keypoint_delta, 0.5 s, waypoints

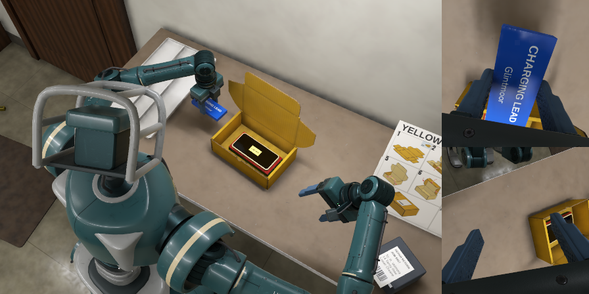R 204 1122 524, -55 80 23, -61 -57 54, 80. L -89 1250 964, 0 100 -1, 67 0 74, 50. Base. Camera 1366, -3 84 54, 100 4 0

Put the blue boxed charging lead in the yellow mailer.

R500500500 L638511380495499493508499508 B500500500
